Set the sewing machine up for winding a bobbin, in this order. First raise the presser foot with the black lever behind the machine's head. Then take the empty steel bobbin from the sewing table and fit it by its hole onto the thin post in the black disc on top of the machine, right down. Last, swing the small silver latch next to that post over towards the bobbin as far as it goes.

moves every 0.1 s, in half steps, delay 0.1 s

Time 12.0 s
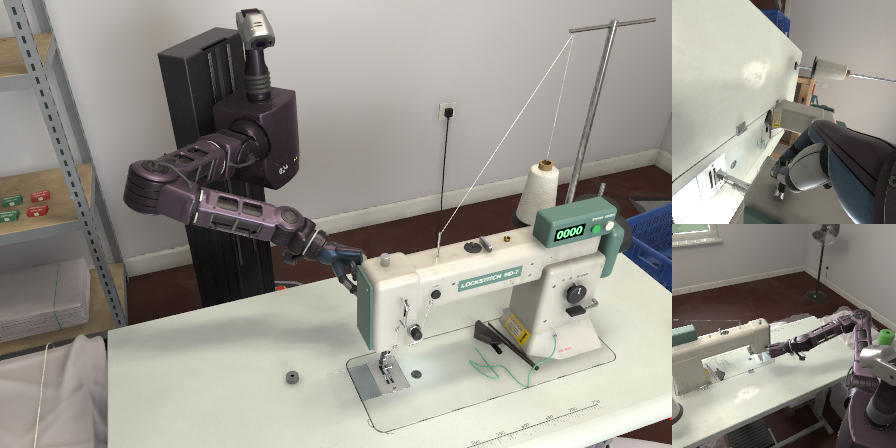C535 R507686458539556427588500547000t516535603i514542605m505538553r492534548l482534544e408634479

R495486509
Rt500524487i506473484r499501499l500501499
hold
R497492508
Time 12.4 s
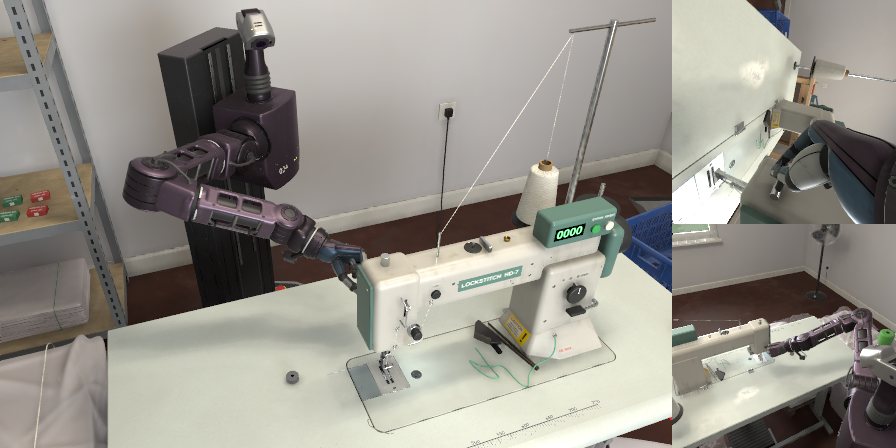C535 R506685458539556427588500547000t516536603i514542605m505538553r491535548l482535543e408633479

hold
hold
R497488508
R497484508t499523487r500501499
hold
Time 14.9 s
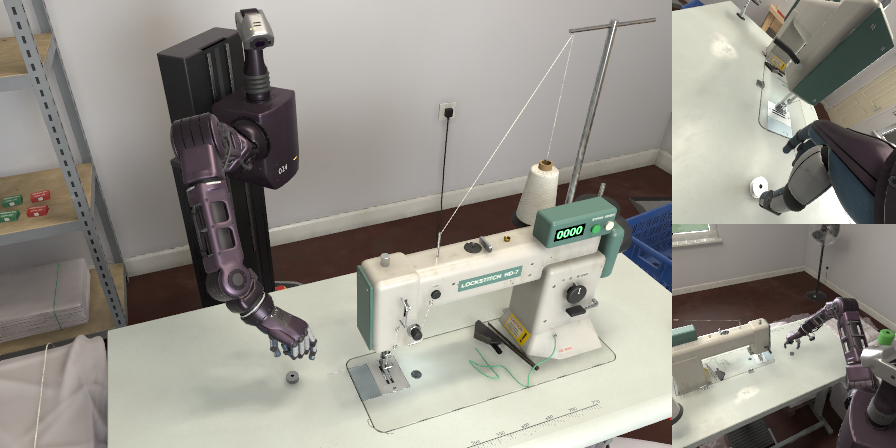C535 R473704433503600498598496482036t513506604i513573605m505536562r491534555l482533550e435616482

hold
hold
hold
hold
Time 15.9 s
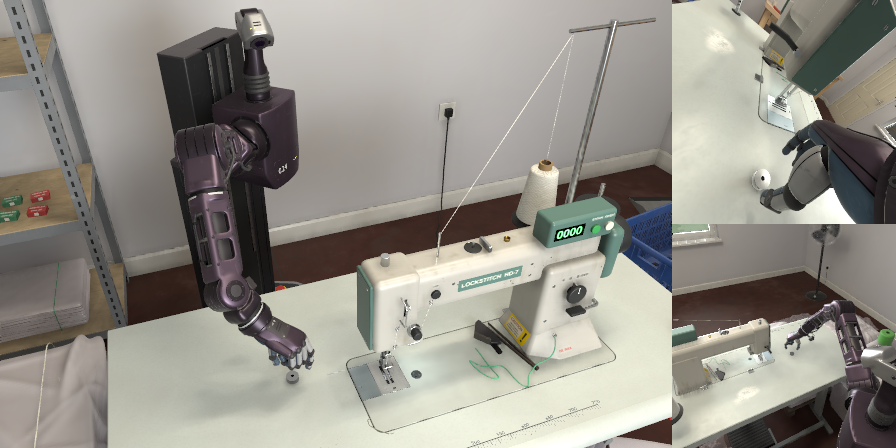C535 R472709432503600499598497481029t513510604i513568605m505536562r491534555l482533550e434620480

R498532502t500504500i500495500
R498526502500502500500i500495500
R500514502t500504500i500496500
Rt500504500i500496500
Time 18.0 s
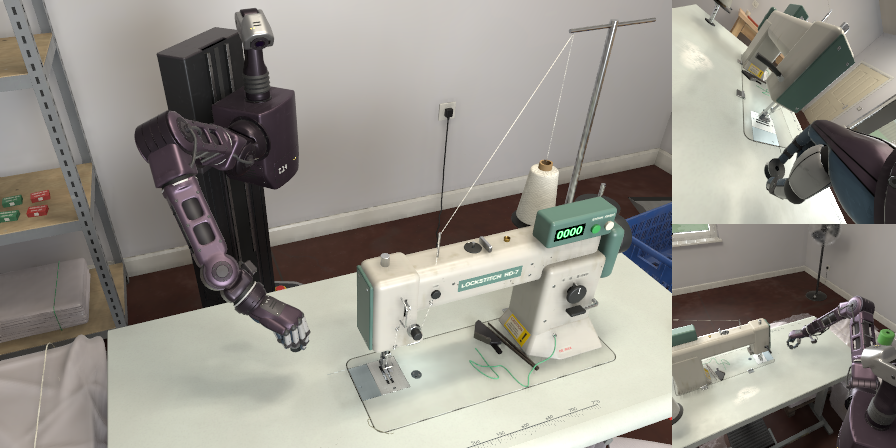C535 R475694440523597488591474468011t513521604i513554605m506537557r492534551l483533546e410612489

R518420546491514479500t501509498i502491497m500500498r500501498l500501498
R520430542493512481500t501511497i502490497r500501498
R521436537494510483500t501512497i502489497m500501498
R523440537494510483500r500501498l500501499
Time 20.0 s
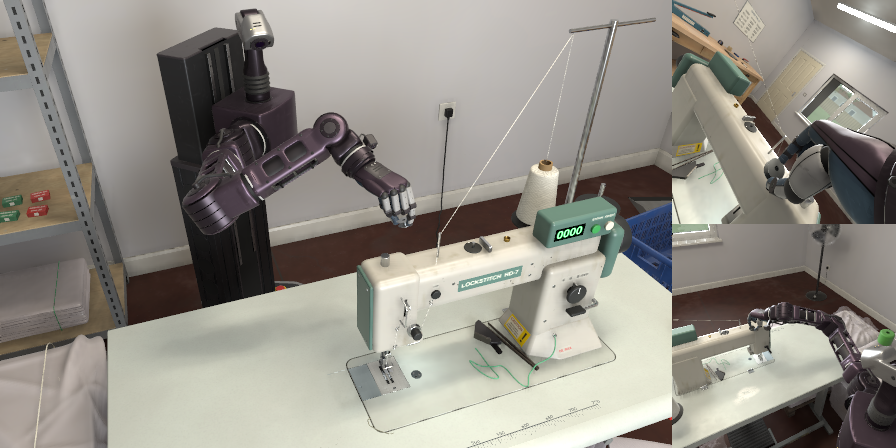C535 R530643459526594478566466433011t513521605i513553605m506537555r492536548l482535544e446637475

R628476492517514518500t501511497i502489497e637412572
R603484484516516516500t501511497e626432579
R569502474519518518500m500500499e614460581
R542516468516518516500l500501500e603488577
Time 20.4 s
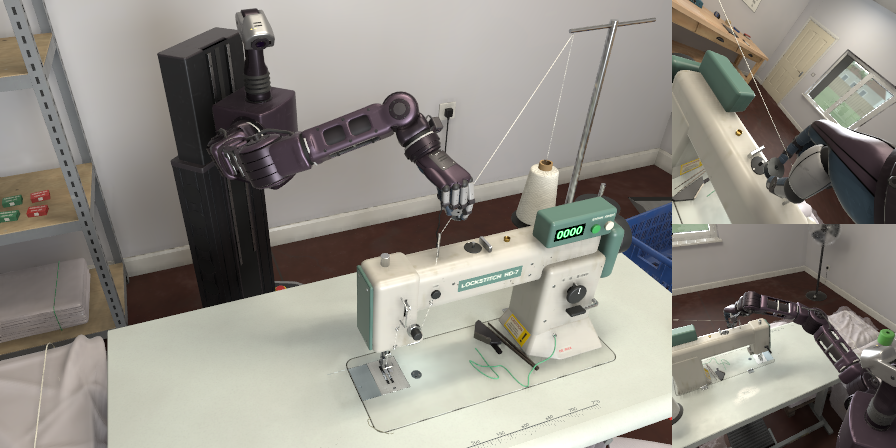C535 R552640457511599488562483423010t513522604i513553605m506537553r491536548l482535543e471623490

R524518470514514514500
R512518482509510509500
R503514494
R500508498502502502500t500509498i501491497
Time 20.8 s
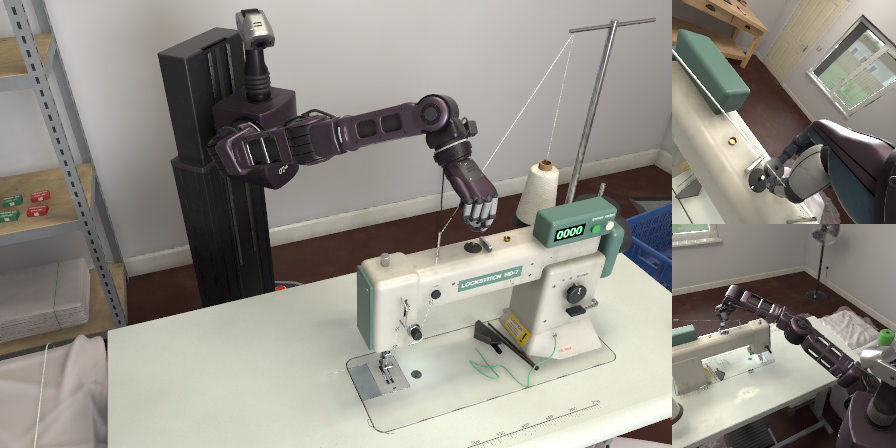C535 R556642452502600497555496417010t513522604i513553605m506537553r491536547l482535543e486624502

Rt500505499i500494498
R500502502500500500500t500504500i500496499m500500501l501499501
Rt500504499m500500502r500500501
Rm500500503r500499502l501499502
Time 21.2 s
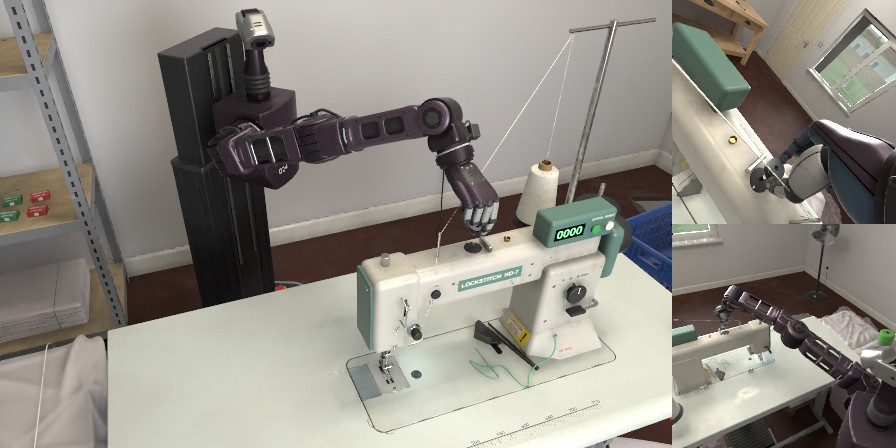C535 R556643452501600497555497417011t513521605i513553605m506537553r491536548l482535543e487625503

R499498504
hold
hold
hold
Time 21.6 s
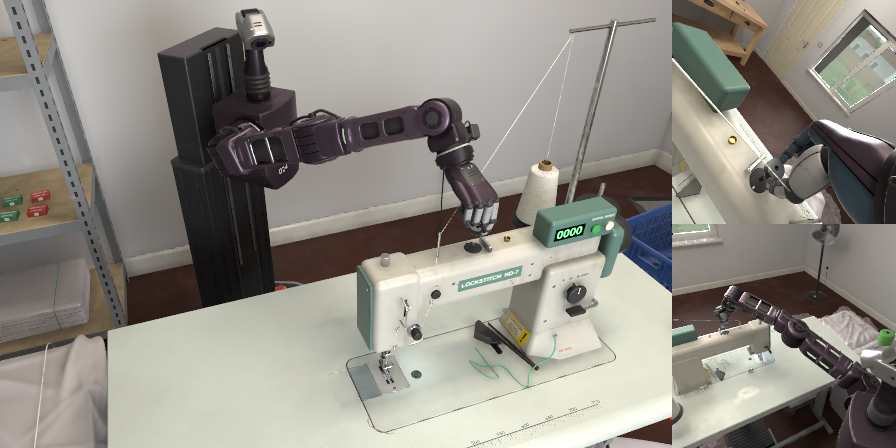C535 R556643452502600497555497417011t513521604i513554605m506537555r491535549l482534545e487625503

hold
hold
hold
hold
R497498505
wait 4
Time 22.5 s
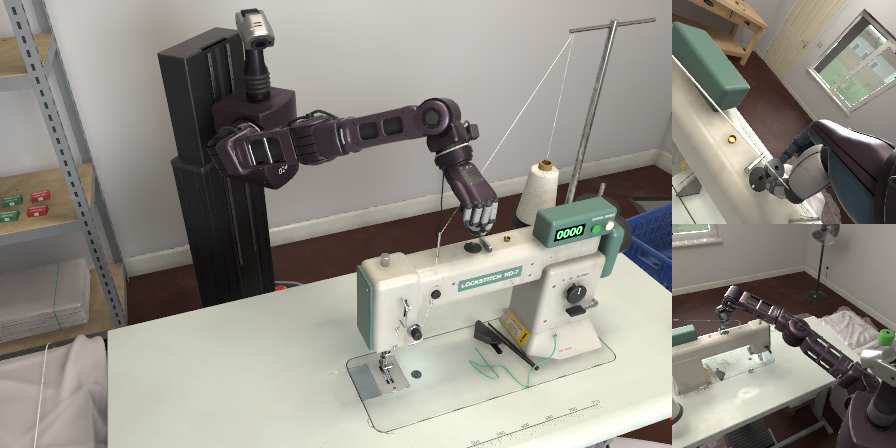C535 R556643452502600497555497417011t513521604i513554605m506537555r491535549l482534545e486624501

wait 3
R499500504
R496504503
R496508503
R496508503
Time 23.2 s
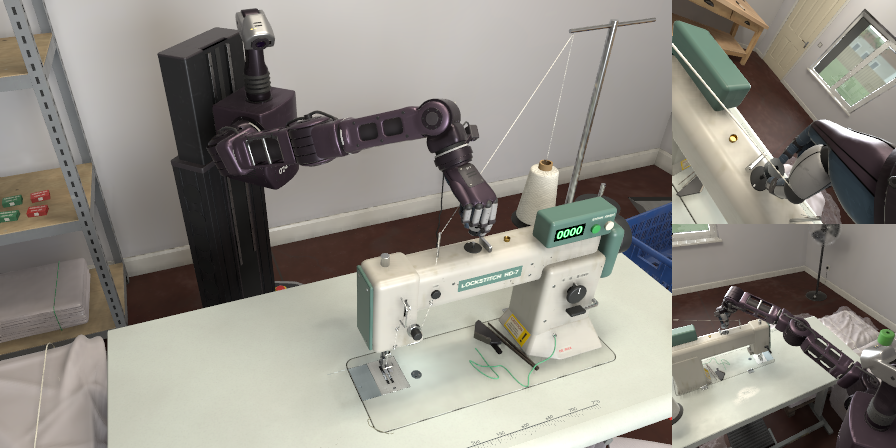C535 R556644452502600497555497417011t513521604i513554605m506537555r491535549l482534545e484625500

R496508503
R498508502
R498510502e491498493
R499510504
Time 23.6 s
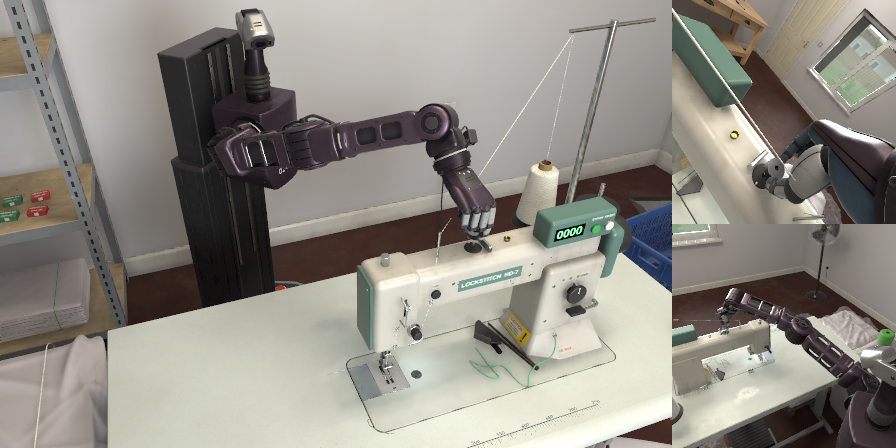C535 R555647452502600497555497417011t513521604i513554605m506537556r491535549l482534545e482625498

R498508502
R498508502
R498510502
R499510504
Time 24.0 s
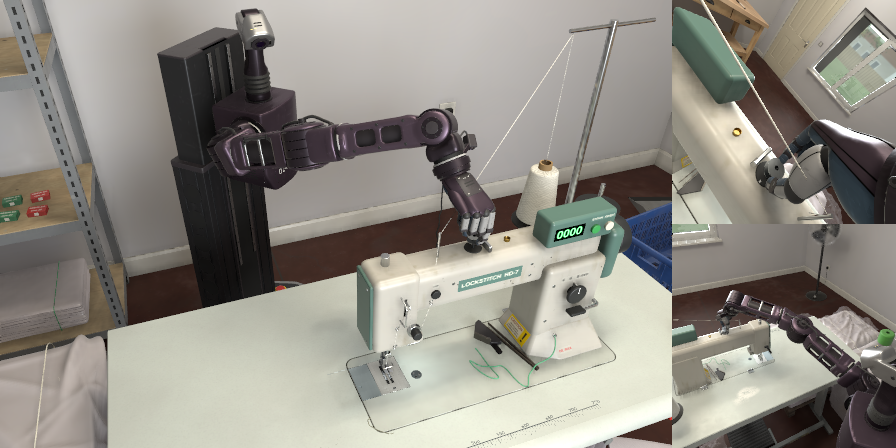C535 R555649452502600497555497417011t513522604i513554605m506537556r491535549l482534545e481625496

R499508504
R499508504t499504499i501494498
R499508504
R499510504
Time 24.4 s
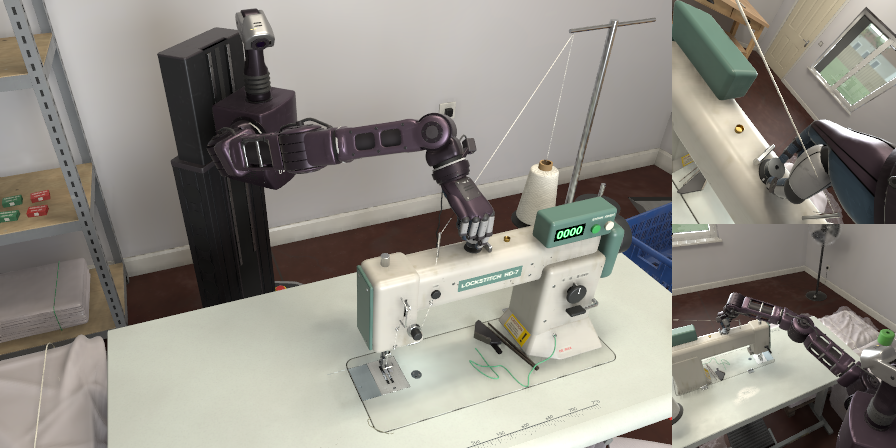C535 R555651452502600497555497417011t513522604i513554605m506537556r491535549l482534545e479626495

R499508504
Ri501492498
Rt501503500i501494499
Rt501504499i501493498
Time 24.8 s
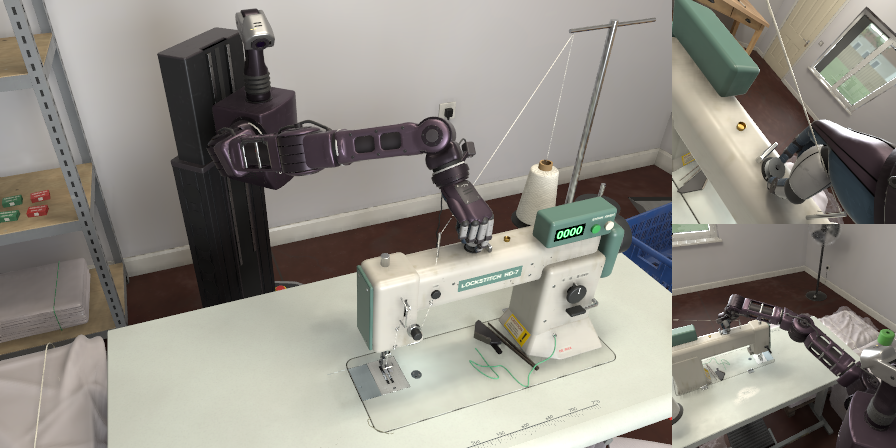C535 R555652452502600497555497417011t512522604i513554605m506537556r491535549l482534545e479626494

Rt501506499i501491498m500500499
Ri502490497r500501499l500500499
Ri501492498
R501496504t500502500i500497500r500500499
R501494504t500499500i500501500m500500501r500499501l500500501
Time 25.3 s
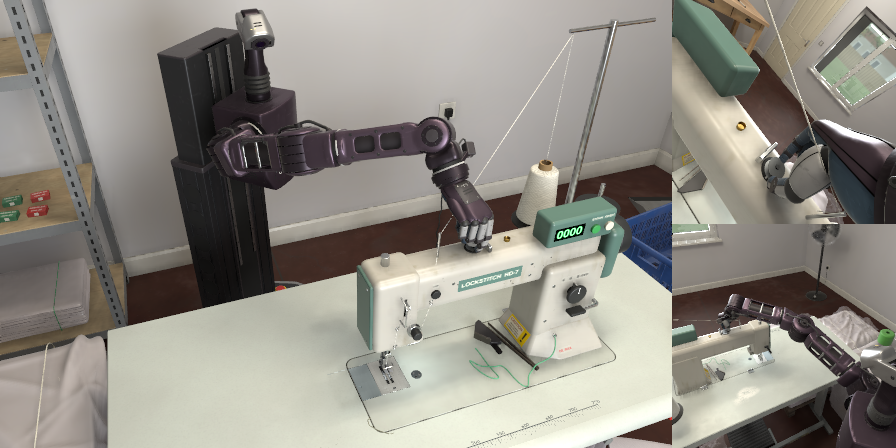C535 R555652452502600497555497417011t513522604i513554605m506537555r491536549l482534544e479626494

R501492504t500497500i500503500
R498490502t500495500i500505500
R498478502493502495500t500493500i500507500m500499503r500500502l501499502
R501470504485502492500t500496500m500499504r500499504l501499503
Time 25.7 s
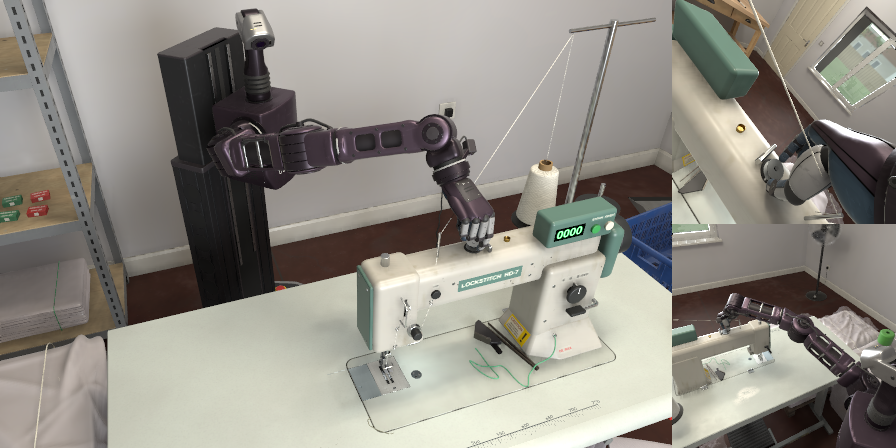C535 R555650452502600496555495417018t512518604i513559605m506537556r491535550l482534545e479625495

R512470500474506485500i500503500m499500505l501499503
R528478496467508480500m499500504r500499504l500500503
R543486492458510475500r500500502
R549492491456510474500
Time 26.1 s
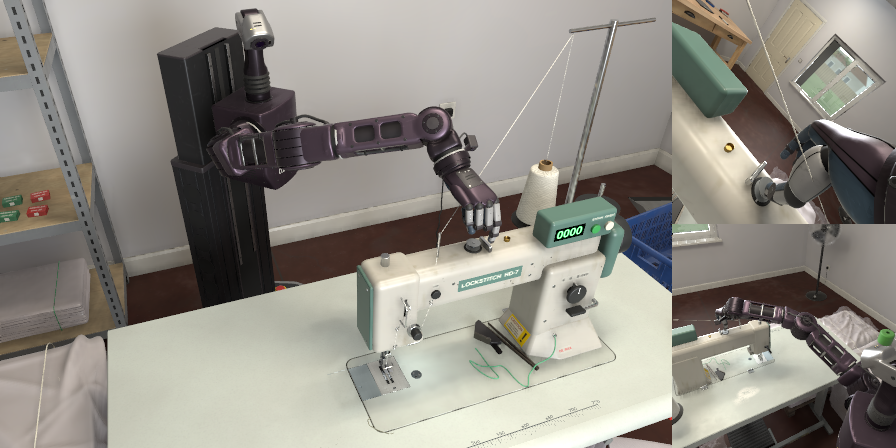C535 R561645450514596474549470418021t512516604i513563605m505536561r491533555l482533549e477624494

R542500494458508475500m500500501r500500501
R530510496465506481500
R514518498476506485500
R504522501484504490500
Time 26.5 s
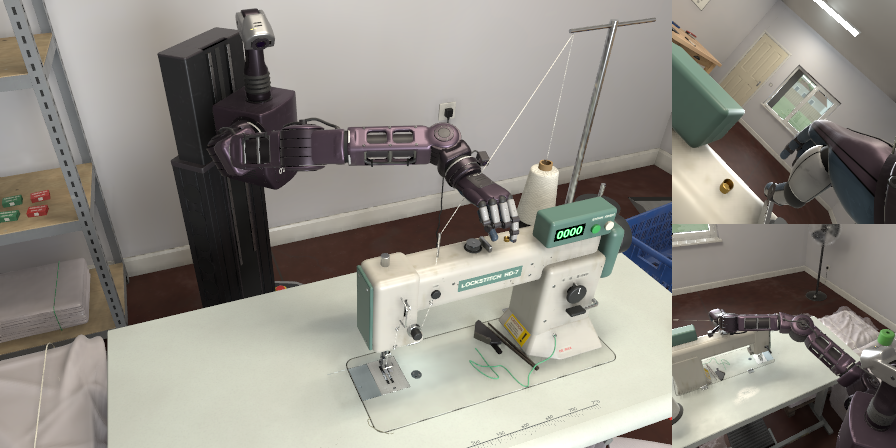C535 R568646448524584451539445426021t512516604i513563605m505536562r491533556l482533549e480626495

R501514504491502493500
hold
R498500502
hold
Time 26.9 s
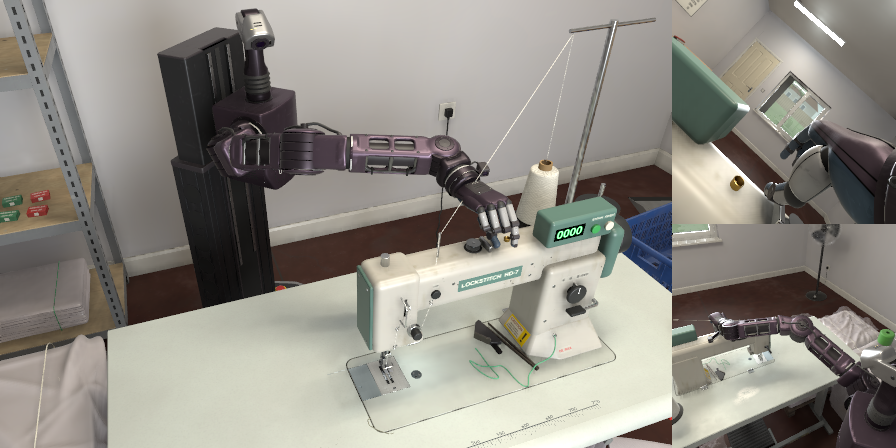C535 R568649448527581447536441428021t512516604i513563605m505536562r491533556l482533549e479627494

hold
R496498503
R492498501
R490496499
R488496500
R488498500
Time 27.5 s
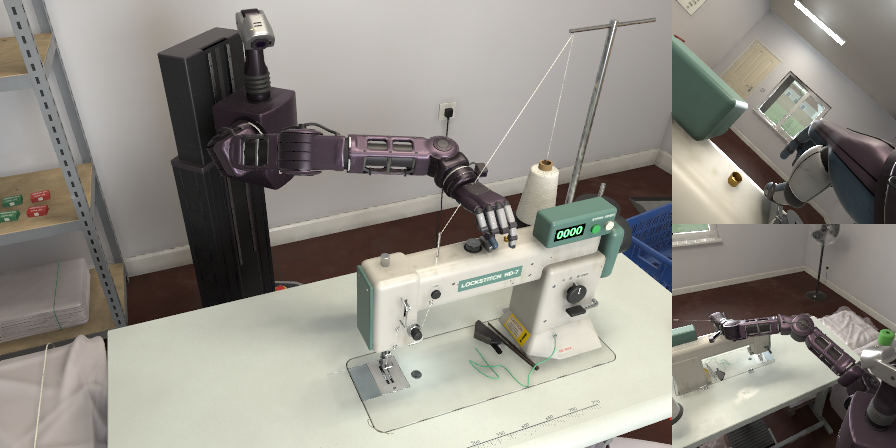C535 R567648447526581448536441428021t513516604i513563605m505536562r491533556l482533549e478626493

R488498500
R488498498
R488498500
R488500498
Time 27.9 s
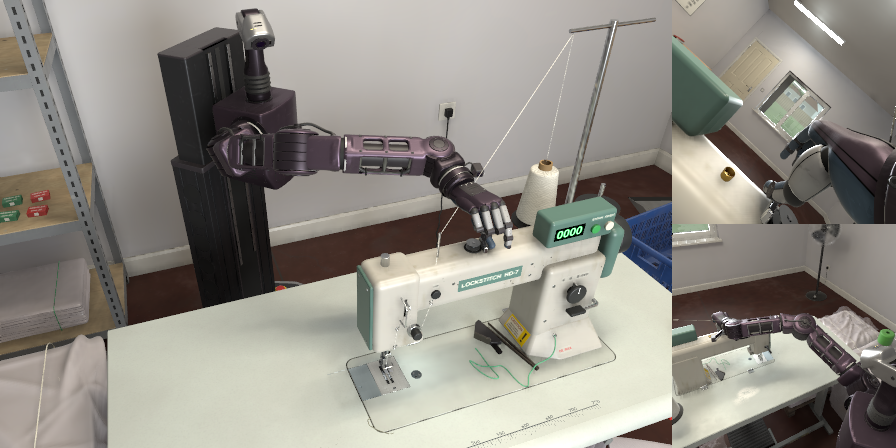C535 R565648447527581448536441428019t515517604i513563605m505536562r491533556l482533549e476626492

R502498502t496498501
Rt494497501
Rt494496500
Rt495497500
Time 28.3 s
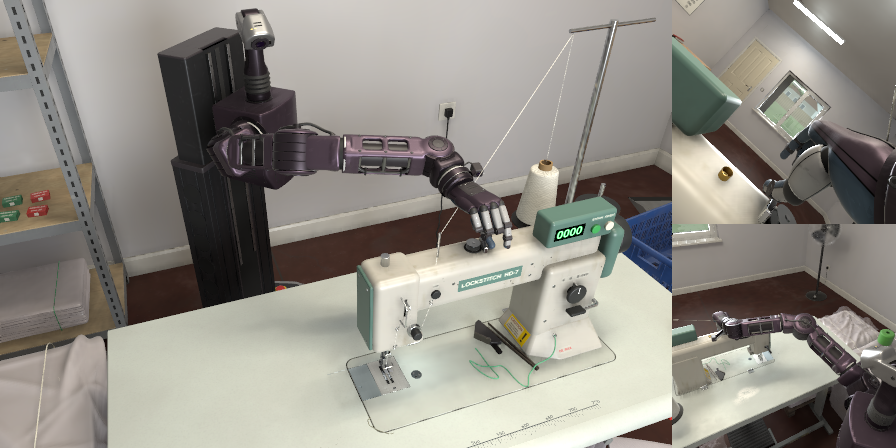C535 R565648447526581448536441428020t514517605i513563605m505536562r491533556l482533549e476626492

R498500502
hold
R501494504
R507480505
R508458511498500500500t496497499
R501436520496500499500t500499500
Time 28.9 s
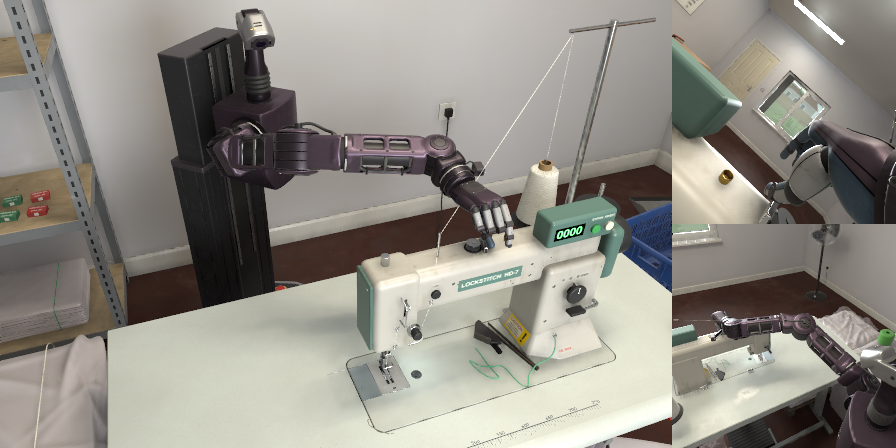C535 R566646447526581448536441427022t510515605i513563605m505536562r491533556l482533549e478625494

R492428531t502501500
R484430543496500499500t503502500
R482444545496500499500
R487460536
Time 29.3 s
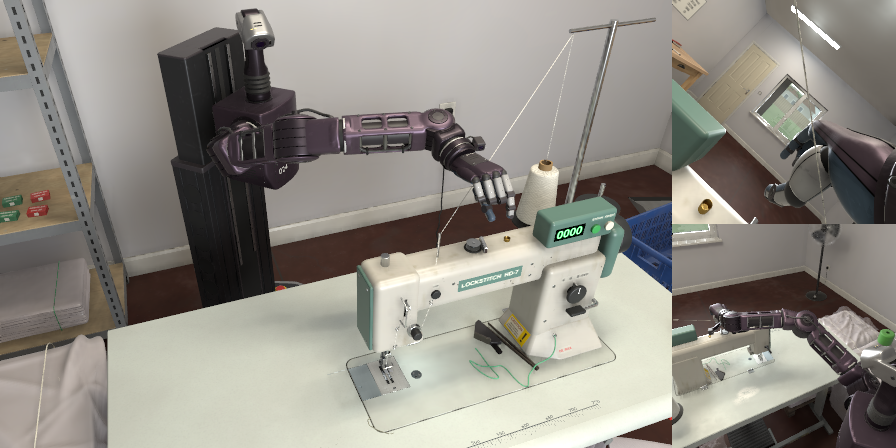C535 R564633453527579445536439429021t511515605i513563605m505536562r491533556l482533549e475618496

R493476521
R497488510
hold
hold
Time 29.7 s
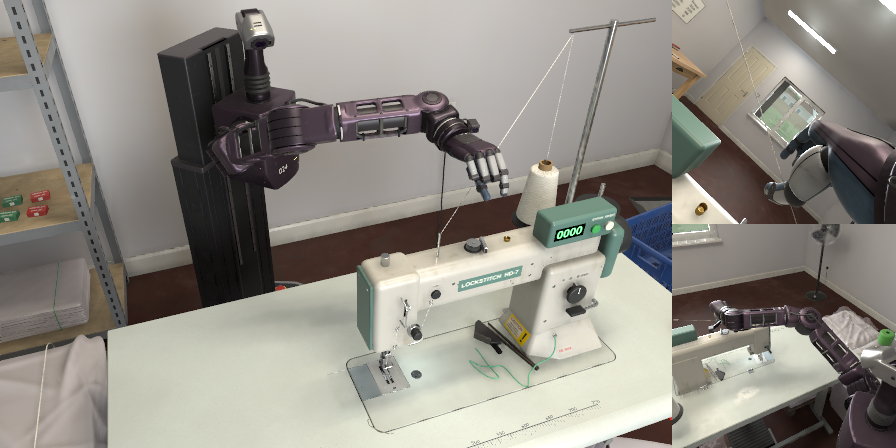C535 R563628457527579445535439429021t512516604i513563605m505536562r491533556l482533549e474616497

hold
hold
hold
hold
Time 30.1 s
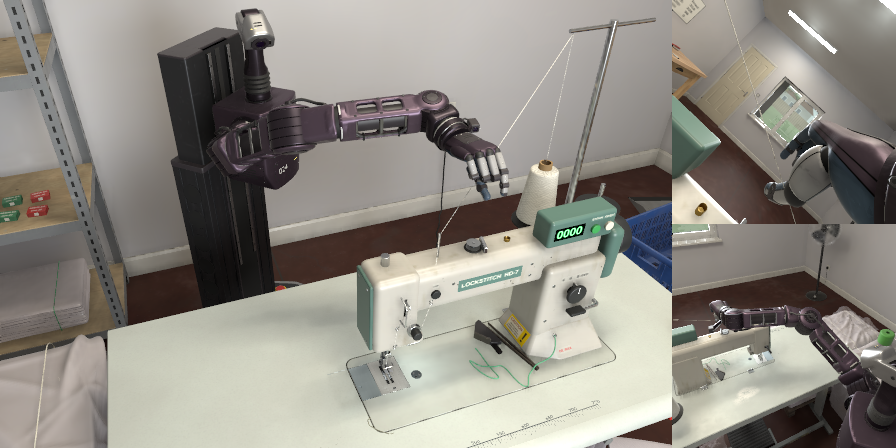C535 R563628457527579445535439429021t512516604i513563605m505536562r491533556l482533549e474616497

hold
hold
hold
hold
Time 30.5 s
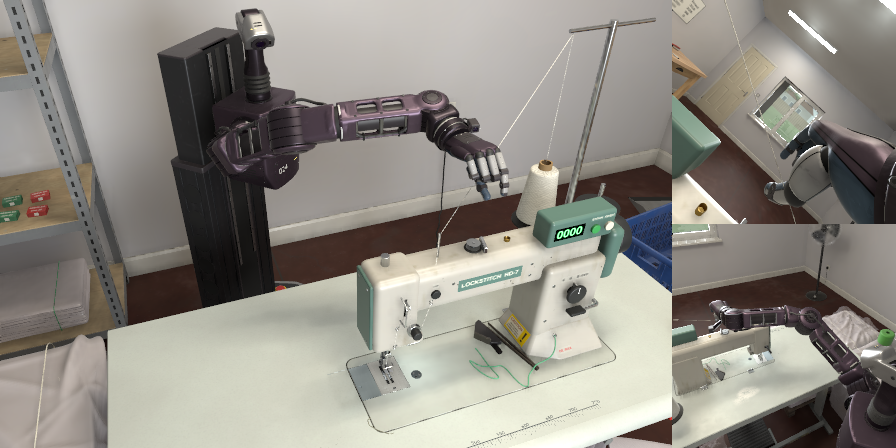C535 R563628457527579445535439429021t512516604i513563605m505536562r491533556l482533549e474616497

done
